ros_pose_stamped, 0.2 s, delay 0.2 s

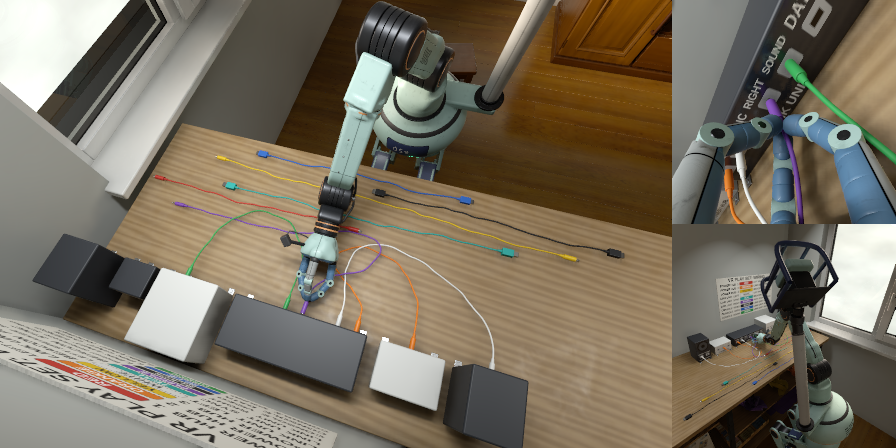R 649 -117 821, 93 1 -38, -38 0 -93, 2, tips 0 -10 145, 8 4 145, -8 4 145. Base. Camera 795 49 1649, -38 -18 -91, -31 95 -6
pose: {position: {x: 0.6486, y: -0.1167, z: 0.8207}, orientation: {x: -0.588, y: 0.586, z: -0.392, w: 0.396}}
gripper: {position: 0.0024}
thumb: {thumb_x: 0.0000, thumb_y: -0.0101, thumb_z: 0.1453}
index: {index_x: 0.0076, index_y: 0.0036, index_z: 0.1455}
middle: {middle_x: -0.0082, middle_y: 0.0038, middle_z: 0.1454}
base: {forward: 0.0000, left: 0.0000, turn_left: 0.000}

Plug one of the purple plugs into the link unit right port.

pose: {position: {x: 0.6575, y: -0.1167, z: 0.8230}, orientation: {x: -0.588, y: 0.586, z: -0.392, w: 0.396}}
gripper: {position: 0.0000}
thumb: {thumb_x: 0.0000, thumb_y: -0.0062, thumb_z: 0.1436}
index: {index_x: 0.0010, index_y: 0.0007, index_z: 0.1425}
middle: {middle_x: -0.0022, middle_y: 0.0009, middle_z: 0.1425}
base: {forward: 0.0001, left: 0.0000, turn_left: 0.000}
